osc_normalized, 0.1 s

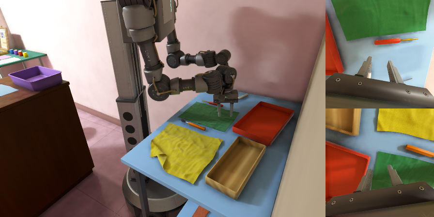R 421 -132 88, 8 1 -100, -100 -1 -8, 44. L 422 138 87, 8 -2 -100, -71 70 -8, 44. Base. Camera 339 -1032 623, -22 84 -49, 97 22 -7

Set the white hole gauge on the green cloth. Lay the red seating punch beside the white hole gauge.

[0.000, 0.000, 0.000, 0.000, 0.000, 0.000, 0.21, 0.000, 0.000, 0.000, 0.000, 0.000, 0.000, 0.20, 0.003, 0.000, -0.002]
